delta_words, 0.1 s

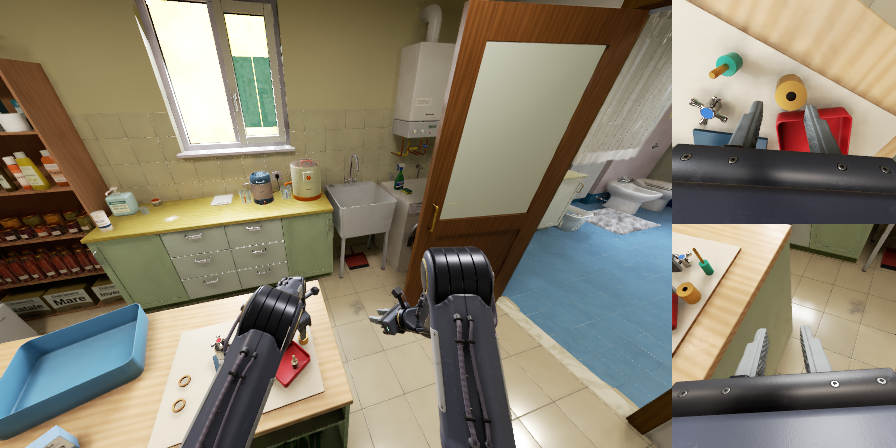R 144 683 522, -51 64 58, 75 0 66, 34. L -136 755 510, 0 100 0, 64 0 -77, 44. Base. Camera 822, 0 51 86, 100 0 0

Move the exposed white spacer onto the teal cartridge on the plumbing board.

R right 0 tipaway 0 L left 39 up 37 near 1 ccw 2 close 9 B500500500
